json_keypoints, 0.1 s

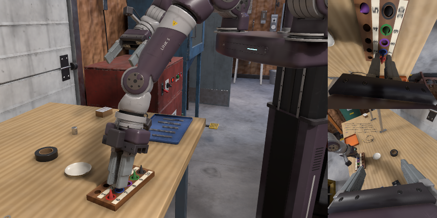R 528 -82 263, 69 46 -56, 55 -83 0, 94. L 616 243 42, 29 20 -94, -57 82 0, 17. Camera 714 791 390, -34 -89 -31, -94 35 0
{"right": {"points": [445.9, -136.8, 330.3, 496.6, -34.2, 262.8, 559.8, -129.1, 262.3]}, "left": {"points": [581.3, 218.9, 153.8, 605.6, 258.2, 41.6, 626.6, 228.2, 41.6]}}

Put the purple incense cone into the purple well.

{"right": {"points": [446.0, -136.8, 330.2, 496.7, -34.2, 262.8, 559.9, -129.0, 262.3]}, "left": {"points": [576.2, 208.6, 168.6, 600.7, 247.9, 56.4, 621.6, 217.9, 56.4]}}
